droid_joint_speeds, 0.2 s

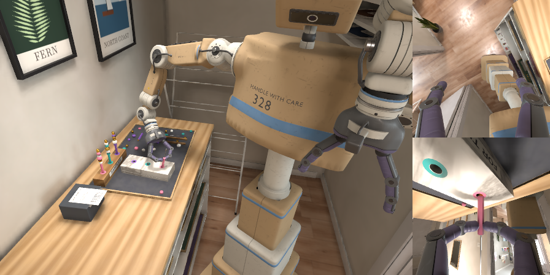R joints 27 82 -99 78 2 50 -63, 187 -443 95, 22 73 -65, -96 29 0, 6, tips 0 -12 130, 0 10 130. L joints 145 29 -113 107 -84 46 -109, 334 237 497, 0 0 -100, 0 -100 0, 126, tips 0 75 146, 0 -74 147. Torso joints 710. Base. Camera 758 264 806, -65 -53 -54, -65 76 4

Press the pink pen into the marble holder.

[0.00, -0.05, 0.01, 0.01, 0.00, -0.06, 0.01, 1.00, 0.000, 0.000, 0.000, 0.000, 0.000, 0.000, 0.00, 0.00, 0.00, 0.00, 0.00, 0.00, 0.00, 0.00, 0.000, 0.000, 0.000, 0.000, 0.000, 0.000, 0.000, 0.000, 0.000, 0.00]
